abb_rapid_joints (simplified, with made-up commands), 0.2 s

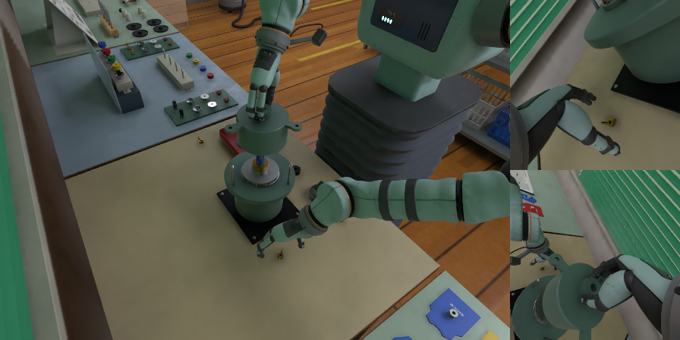R joints 98 45 -88 110 82 -67 87, 461 1 316, -1 0 -100, 87 49 -1, 27, tips 13 20 104, 20 59 105, 5 60 105. L joints 56 46 -86 88 41 -42 73, 503 157 42, 0 0 -100, -93 37 0, 81, tips 13 7 104, 20 -87 105, 5 -88 105. Torso joints 356. Base. Camera 761 421 686, -38 -57 -73, -84 54 2
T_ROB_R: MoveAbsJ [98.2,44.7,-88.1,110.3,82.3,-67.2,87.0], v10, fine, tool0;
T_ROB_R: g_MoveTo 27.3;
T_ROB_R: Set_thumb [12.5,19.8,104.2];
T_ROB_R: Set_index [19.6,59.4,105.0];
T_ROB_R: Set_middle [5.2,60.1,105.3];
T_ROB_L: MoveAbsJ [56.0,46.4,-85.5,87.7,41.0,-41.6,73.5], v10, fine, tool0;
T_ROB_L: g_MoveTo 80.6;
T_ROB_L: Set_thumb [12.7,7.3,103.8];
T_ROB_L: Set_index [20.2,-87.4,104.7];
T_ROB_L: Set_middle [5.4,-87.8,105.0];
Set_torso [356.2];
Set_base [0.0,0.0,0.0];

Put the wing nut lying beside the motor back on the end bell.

T_ROB_R: MoveAbsJ [96.2,43.9,-88.7,110.0,79.4,-66.3,87.2], v100, fine, tool0;
T_ROB_R: g_MoveTo 12.4;
T_ROB_R: Set_thumb [13.7,45.9,95.3];
T_ROB_R: Set_index [17.9,46.6,101.4];
T_ROB_R: Set_middle [5.1,45.9,100.1];
T_ROB_L: g_MoveTo 57.1;
T_ROB_L: Set_thumb [12.7,-7.4,104.2];
T_ROB_L: Set_index [20.2,-74.6,105.2];
T_ROB_L: Set_middle [5.4,-75.0,105.0];
